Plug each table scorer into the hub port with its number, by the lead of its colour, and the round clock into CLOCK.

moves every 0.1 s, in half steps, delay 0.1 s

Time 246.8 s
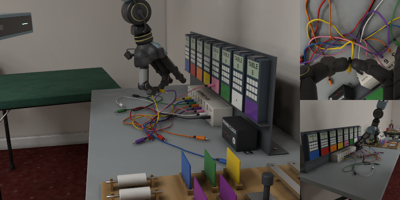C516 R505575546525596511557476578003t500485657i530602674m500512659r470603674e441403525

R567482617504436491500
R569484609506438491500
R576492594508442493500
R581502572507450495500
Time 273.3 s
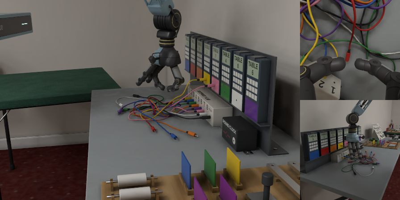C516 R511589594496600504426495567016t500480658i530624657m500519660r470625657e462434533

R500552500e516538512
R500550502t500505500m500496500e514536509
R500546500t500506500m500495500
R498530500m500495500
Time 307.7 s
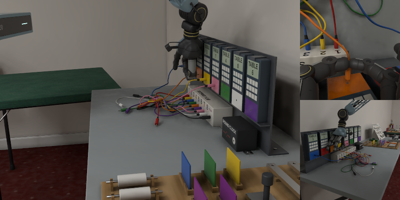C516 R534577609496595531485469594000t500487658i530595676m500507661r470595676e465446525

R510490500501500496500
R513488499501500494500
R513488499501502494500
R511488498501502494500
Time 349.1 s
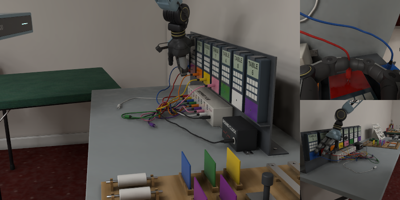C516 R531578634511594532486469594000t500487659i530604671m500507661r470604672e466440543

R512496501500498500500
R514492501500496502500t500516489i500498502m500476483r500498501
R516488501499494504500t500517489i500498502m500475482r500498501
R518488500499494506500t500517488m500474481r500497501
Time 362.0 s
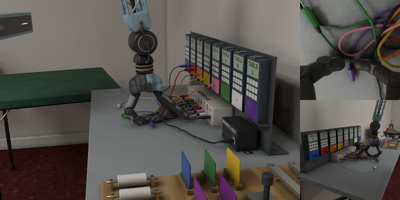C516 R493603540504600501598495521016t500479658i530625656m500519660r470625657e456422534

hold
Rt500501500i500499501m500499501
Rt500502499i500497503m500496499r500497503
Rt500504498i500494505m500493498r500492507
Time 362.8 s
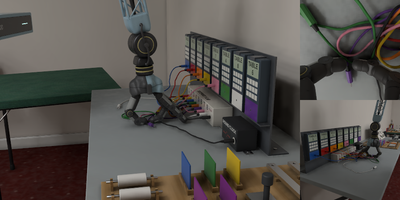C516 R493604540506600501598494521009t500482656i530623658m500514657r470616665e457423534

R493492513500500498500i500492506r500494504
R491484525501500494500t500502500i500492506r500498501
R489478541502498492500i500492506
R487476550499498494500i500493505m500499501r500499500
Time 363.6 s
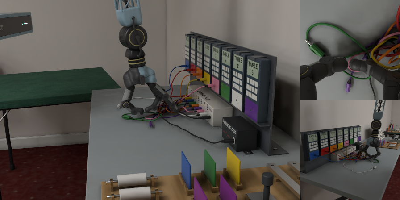C516 R490599556512599503597488520004t500484657i530612666m500511658r470606671e455417549

R483498580t500504501m500498502r500519486
R483500580t500504501i500512491m500497501
R488500555500498500500t500504501m500496501
R495500523t500504500m500495500
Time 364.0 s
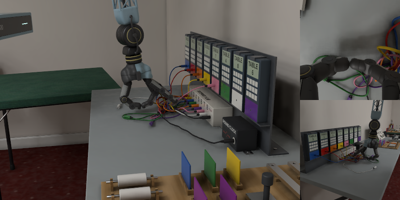C516 R486598572512599503597487520000t500488658i530624657m500509660r470624658e454416565

Rt500504500m500495500
Rt500505499m500494499
R500500500500500500500t500505499
Rt500506499
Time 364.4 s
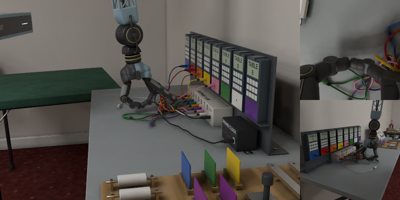C516 R486598573512599503597487520000t500489659i530624657m500508662r470625657e454416567

Rt500501498m500496497
Rt500503497i500497503m500493496r500498502
Rt500504496i500493506m500492495r500494505
Rt500504497i500493506r500492507
Ri500492506r500492506
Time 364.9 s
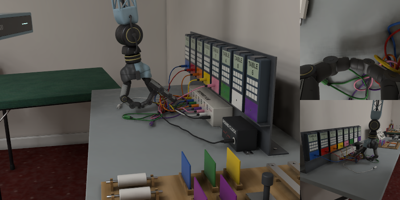C516 R486598573513599503597487520000t500489659i530622659m500508662r470623658e454416567

Rt500504498i500492506r500493506
Ri500492505
Ri500493505r500494504
Ri500494503r500497502
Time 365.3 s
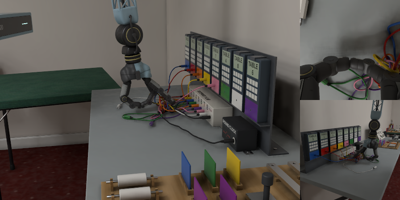C516 R486598573513599503597487520000t500489659i530612667m500508661r470616664e454416567

Ri500496503r500498501
Ri500497502r500496503
Rr500495503
hold
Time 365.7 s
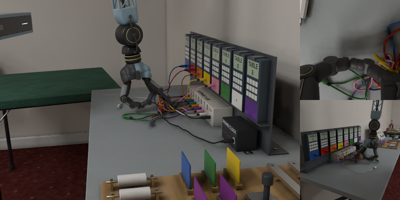C516 R486598573513599503597487520000t500489659i530607670m500508661r470613666e454416567

hold
Rr500496502
Rr500495503
hold
Rr500497502
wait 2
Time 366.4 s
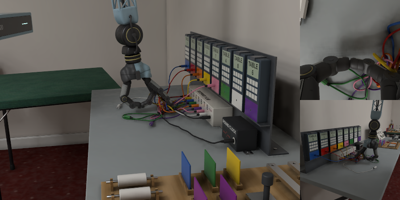C516 R486598573513599503597487520000t500489659i530606671m500508661r470607670e454416567

hold
hold
hold
hold
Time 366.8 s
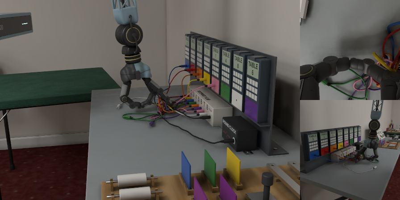C516 R486598573513599503597487520000t500489659i530606671m500508661r470607670e454416567

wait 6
R500480500
R500460500t500501498i500504497m500497497r500503498
R501442496500502500500t500495499i500512492m500504498r500511492
R505440487500510500500t500491500i500516489m500510499r500516489
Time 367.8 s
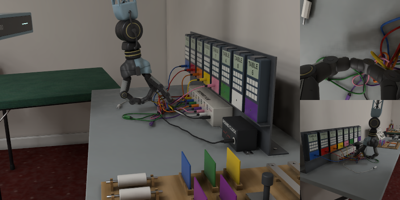C516 R486593573513599503597487520000t500489658i530607670m500508661r470608670e452412567

R523460458500534502500t500491500i500516488m500510499r500514490
R540488429500558502500i500509492r500509493
R557506416500568502500i500504496
R565508424500566500500i500502498
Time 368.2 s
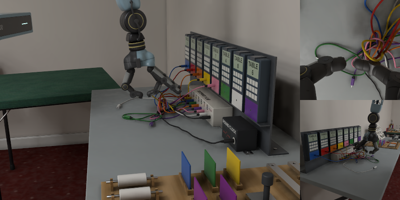C516 R492586563512599499599488491014t500480658i530623659m500518660r470624658e448406562

R561504452500548500500i500503497
R551502480500526500500i500503497
R529500496498510500500i500504496
R510500500
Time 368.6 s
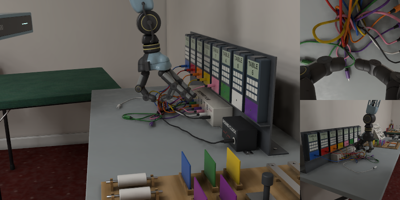C516 R504587554511599496592488462016t500479658i530621660m500518660r470624657e451411559

R500500500
hold
R498500498500498500500
R491504484500492500500
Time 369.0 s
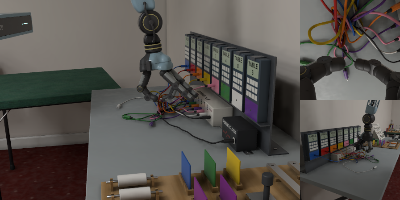C516 R504587554511599495592488462016t500479658i530621660m500518660r470624657e452411560

R483508466500484500500
R472514439500474498500
R466520427500468498500
R472530441502474500500
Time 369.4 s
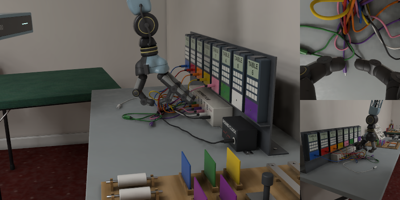C516 R500589545512599496596487475016t500479658i530621660m500518660r470624657e452411553

R485540466502486500500
R494546489
R498546498
R500542500
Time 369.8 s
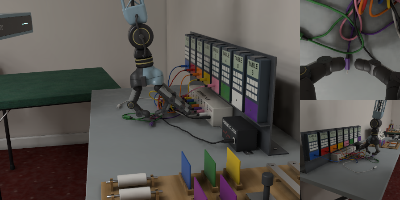C516 R497598539512599499598488484016t500479658i530621660m500518660r470624657e455417542

R500536500
R498522500
Ri500505495
Ri500505495
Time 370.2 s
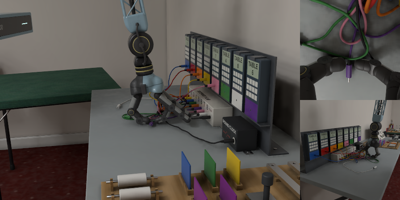C516 R497603539512599499598488484014t500481656i530622659m500518660r470624657e458422542

Rt500498502i500506494
Rt500499502i500503497m500499500
Rt500503502i500502498m500496500
R502504500
Rm500496500
Rt500502502m500496501
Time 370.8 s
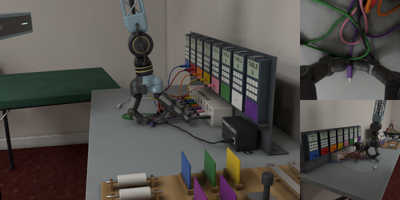C516 R497603539512599499598488484008t500484656i530623659m500515660r470624657e458423542

Rt500502502i500502498m500496501
Rm500495500
R502502500t500501500m500494497
R500500498t500508495i500499501m500483489r500497503
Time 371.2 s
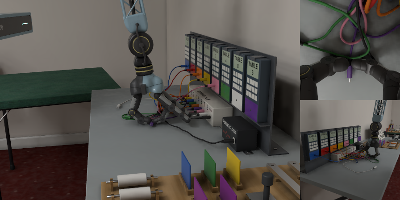C516 R497603539512599499598487484003t500485657i530622659m500512661r470624657e458422542

R499496494t500515491i500495504m500473481r500493506
R498488489t500517489i500492506m500474481r500491508
R496480479498500498500t500515491i500491507m500477484r500492506
R493478466t500515491i500492506m500476483r500492506
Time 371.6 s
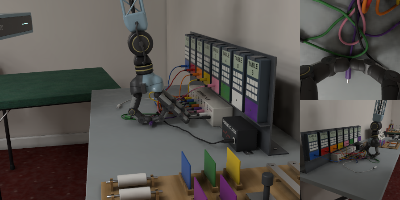C516 R497602538513599499598487484000t500487656i530617664m500508659r470618663e457421541

R491478455t500516490i500492505m500475482r500493505
R494478452t500517489i500492505m500473480
R494482462t500518489i500492505m500472479
R496488472t500518488i500492505r500501499
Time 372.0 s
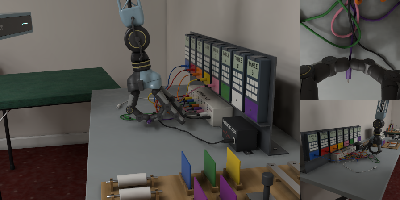C516 R495597529514599498598486484000t500488657i530607670m500509659r470607671e454417535

R497494485i500492504m500471478
hold
hold
Rt500518488i500496502
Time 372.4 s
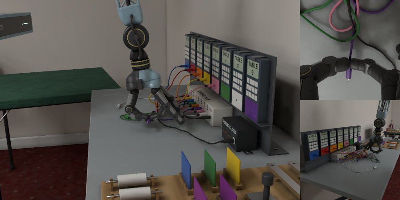C516 R495596526514599498598486484000t500488657i530599675m500509660r470603673e453416532

R501498494500498498500
R505496478500490498500
R511494459500484498500
R517492438500476498500
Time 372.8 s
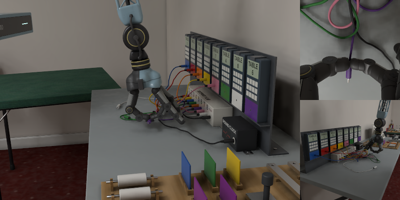C516 R495596524514599498598485488000t500488657i530595676m500509660r470603674e452416530

R522490425498470498500
R524490417499466496500
R524490415501466496500
R524488415501466496500
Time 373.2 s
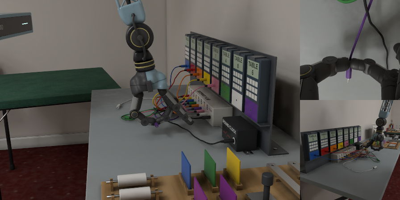C516 R500594510516599501598484510000t500488658i530595676m500509660r470603674e448417514

R527486414501464496500
R529484414501460496500
R533482413501456496500e438536380
R538478418503450495500t500518487m500469477e435544384
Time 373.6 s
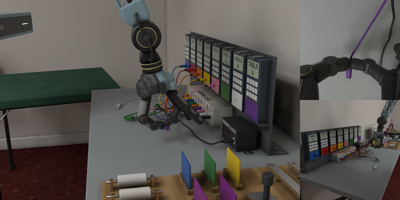C516 R506591496517598507591482536000t500489658i530595676m500509660r470603674e438422491

R544472428503444495500e434554388
R552466439504436493500e439566395
R560462449506428493500e450578410
R566458457506422493500e468586430
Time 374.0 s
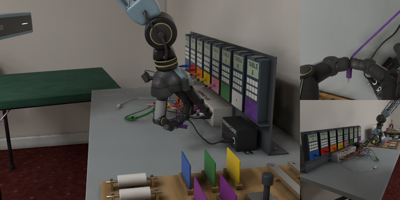C516 R516586485516597516568478570000t500489658i530595676m500510661r470603674e427432470

R569456466507422495500t500519486m500468475
R571456474507424495500
R574460479507426495500
R575470483505434497500
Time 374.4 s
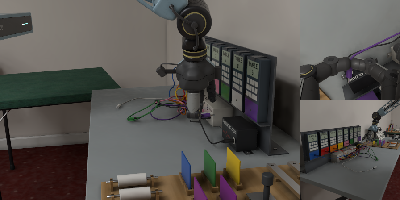C516 R530577481506596527520472594000t500490659i530595676m500510661r470603674e425449460

R574484489504450499500
R566496496502466498500
R558504498502478498500
R541504499500486500500
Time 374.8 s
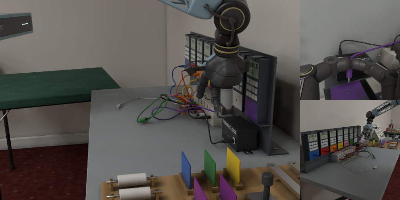C516 R543575480497595531489468594000t500490659i530595676m500510662r470603674e437465467

R523502499
hold
hold
hold
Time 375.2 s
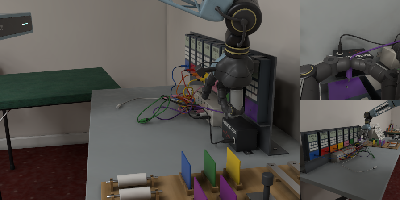C516 R547576481496595531485468594000t500490659i530595676m500510662r470603674e443470472

R491498484498504498500
R480498471498508498500
R468496458500512500500
R464496456500516500500e459482461
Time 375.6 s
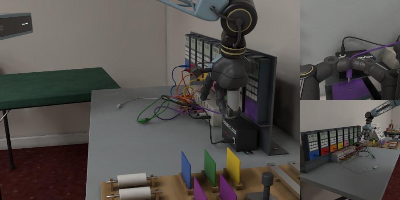C516 R545576478497595531488469594000t500490659i530595676m500510662r470603674e440468470

R461496451500516500500e452482457
R460494449498516500500
R462494447498516500500m500466474
R462494447498516500500
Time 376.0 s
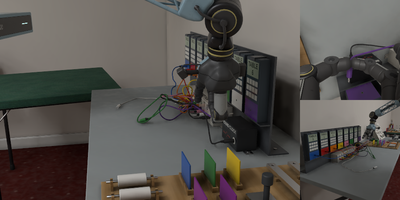C516 R537576471501595531499469595000t500491659i530595676m500510662r470603674e432464462

R464494447500514500500
R471494461500510500500
R493494496500498500500
R512494531500484500500
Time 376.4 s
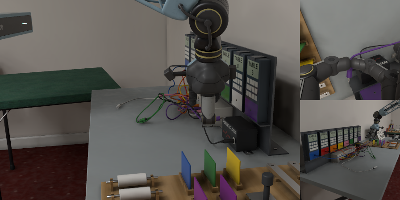C516 R530575463504595530507470595000t500490659i530595676m500510662r470603674e425460457

R530494562500472500500
R541496576500468500500
R550498564500474500500
R556504543500486500500
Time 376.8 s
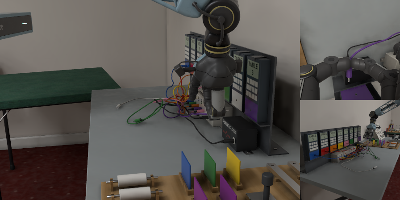C516 R537574475498595531489469595000t500490659i530595676m500510662r470603674e431461462

R555508522500494500500e547542541
R547508512e534542532
R527504506e522522521
Re507504508
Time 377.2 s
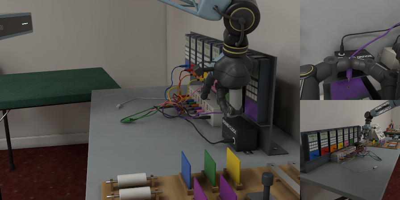C516 R547575479496595531485469594000t500490659i530595676m500510662r470603674e441469470

hold
hold
R508502502
R516502503
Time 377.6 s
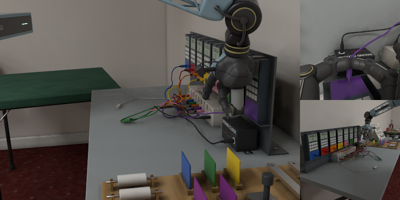C516 R548575479497595531485469594000t500490659i530595676m500510662r470603674e442470471

R522504505
R520504504
R515504505
R511504504
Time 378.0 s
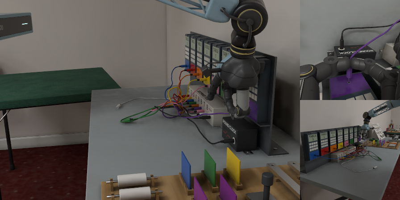C516 R552576481496595531485469594000t500490659i530595676m500510662r470603674e445473475

R509506504
R509508504
R509506504
R508502502
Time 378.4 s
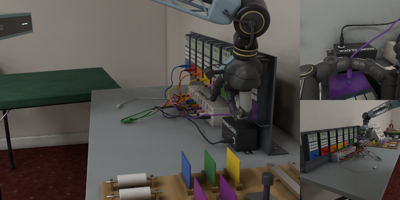C516 R553578481497595531485469594000t500490659i530595676m500510662r470603674e447475477

R508498502500498498500
R508492500501498496500
R508488500501498494500
R510488500501498494500
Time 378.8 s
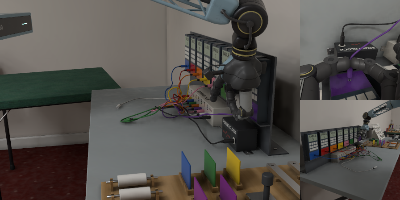C516 R554577481500595531484469594000t500490659i530595676m500510662r470603674e446474476

R510484500502498492500t500520484m500466473
R510484500502498492500
hold
hold
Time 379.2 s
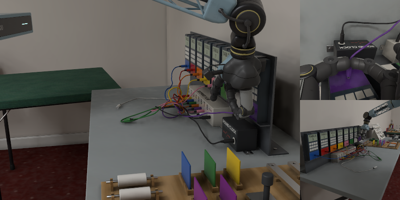C516 R554576481503595532481469593000t500489660i530595676m500509663r470603674e444473474

hold
R508490500
R510490500501500494500
R512488501502496490500
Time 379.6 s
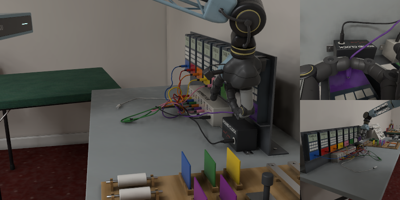C516 R554576481502595532481469593000t500489660i530595676m500509663r470603674e444473474

R518486500501492486500
R524486501501492486500
R528484504503494486500
R530484504
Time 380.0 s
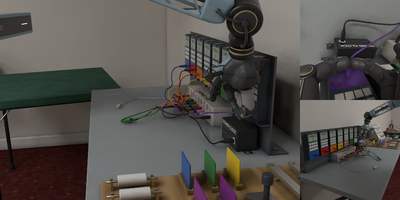C516 R555576481506594533475470592000t500489660i530595676m500509663r470603674e443473472

R530482504
R529484506
hold
hold
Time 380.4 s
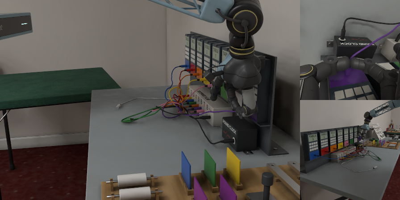C516 R556575481507594533474469592000t500489661i530595676m500509662r470603674e442473472

hold
R512492501
R502496498
R498496498
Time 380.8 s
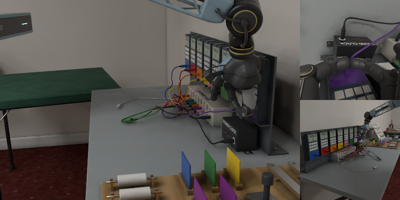C516 R556575481508594533474469592000t500489661i530595676m500509662r470603674e442473471

R496496499t500522483
R498496500t500515487i500507496m500475481r500510494
R498496498t500502493i500517491m500494492r500517488
R499494496t500492498i500528482m500508497r500515489
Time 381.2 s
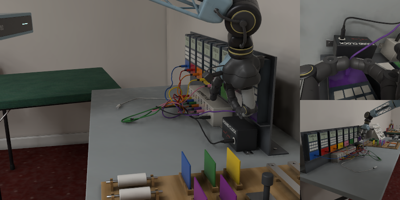C516 R556575481509594534473470591000t500488661i530598675m500509662r470606672e441472470

Rt500491498m500511498r500515487
R497492495t500491499i500513489m500512500
R496494499t500495499m500506501r500507494
R493486503t500499499m500501500
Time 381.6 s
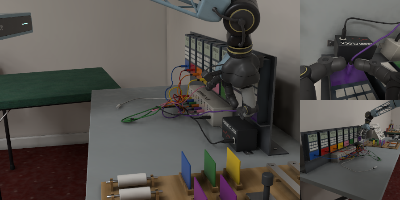C516 R555574480509594534473470591016t500480658i530623659m500519660r470622658e440471469

R487480501m500499500
R484478499
R482484498
hold
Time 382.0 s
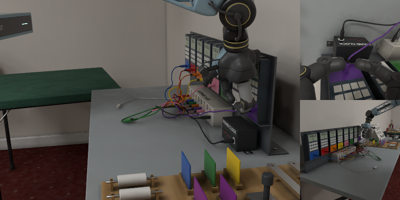C516 R553571480510594534473470591016t500479657i530624657m500519660r470625657e438468467

hold
R500500500
hold
hold
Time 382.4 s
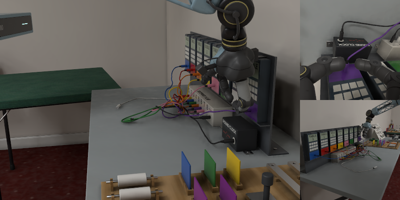C516 R552570480509594534473470591016t500479657i530624657m500519660r470625657e437466466

hold
R480500498500508500500t500498500m500502500e477484481
R458500495498520502500e456462466
R434498494496534501500e436436456
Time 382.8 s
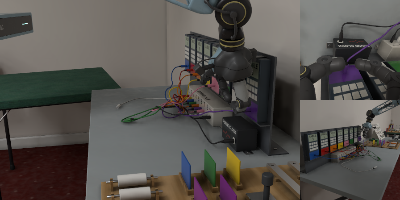C516 R549571480511594533477470592017t500479657i530624657m500520660r470625657e435465465

R421498496496544501500e429416460
R416502503498552502500
R423504514497560503500
R435508529497564505500
